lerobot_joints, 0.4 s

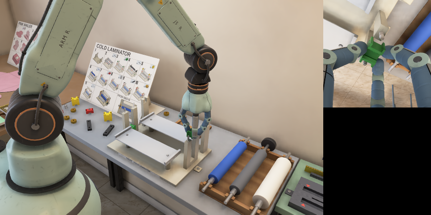R joints 29 18 116 6 39 57, 363 -201 152, 0 1 -100, 0 -100 -1, 19, tips 0 -24 148, 11 9 148, -12 8 148. Torso joints 279. Base. Camera -254 -571 644, 67 55 -49, 63 -77 0
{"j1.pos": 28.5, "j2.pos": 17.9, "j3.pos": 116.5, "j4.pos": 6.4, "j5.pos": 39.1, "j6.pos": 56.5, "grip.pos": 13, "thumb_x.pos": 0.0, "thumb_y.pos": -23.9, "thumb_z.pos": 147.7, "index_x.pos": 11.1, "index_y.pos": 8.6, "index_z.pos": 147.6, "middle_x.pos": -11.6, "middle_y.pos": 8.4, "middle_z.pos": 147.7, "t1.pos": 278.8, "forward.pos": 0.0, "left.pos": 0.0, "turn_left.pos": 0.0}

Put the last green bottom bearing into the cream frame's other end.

{"j1.pos": 28.4, "j2.pos": 18.8, "j3.pos": 116.5, "j4.pos": 6.5, "j5.pos": 38.2, "j6.pos": 56.1, "grip.pos": 3, "thumb_x.pos": 0.0, "thumb_y.pos": -9.1, "thumb_z.pos": 141.9, "index_x.pos": 6.2, "index_y.pos": -1.2, "index_z.pos": 143.6, "middle_x.pos": -6.6, "middle_y.pos": -1.4, "middle_z.pos": 143.7, "t1.pos": 278.8, "forward.pos": 0.0, "left.pos": 0.0, "turn_left.pos": 0.0}
